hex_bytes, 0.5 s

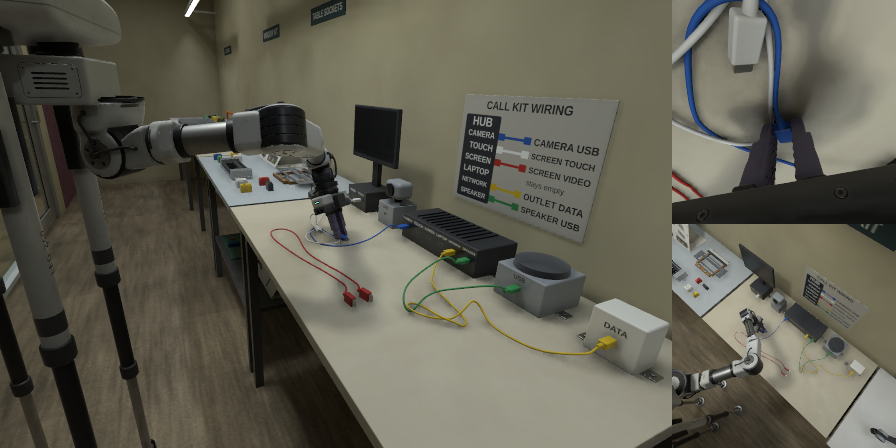R 22 408 1041, 31 92 -26, 63 0 77, 16. Base. Camera 425, 1 34 94, 100 -2 0

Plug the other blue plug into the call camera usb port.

6658A25156D278556CECD800800800
